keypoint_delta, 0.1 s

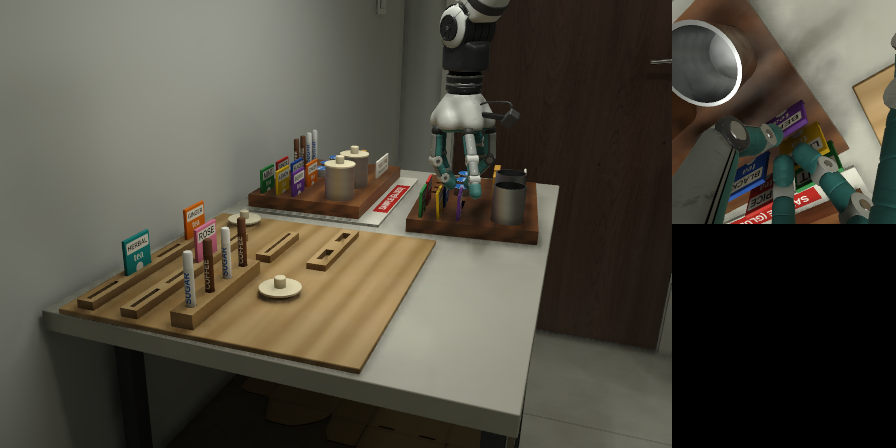R 215 282 1054, 2 100 0, -96 2 28, 15, tips 0 -15 146, 108 -35 133, 9 12 147, -9 12 147, -109 -35 133. Base. Camera 1174, 0 33 95, 100 -1 0

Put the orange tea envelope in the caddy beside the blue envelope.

R494497496504500498496500501t500498500i503499497m501502500r499502500l497499497 B500500500
